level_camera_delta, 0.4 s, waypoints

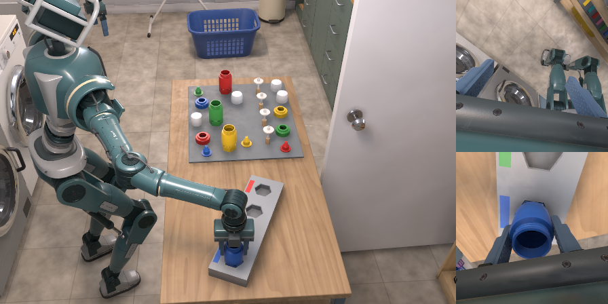R 15 1133 799, 0 100 0, 100 0 1, 56. L -544 940 1798, 1 100 0, 55 0 -84, 110. Base. Camera 2017, 0 68 73, 100 0 0

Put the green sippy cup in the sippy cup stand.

R500499500500500500514 L500500500 B500500500
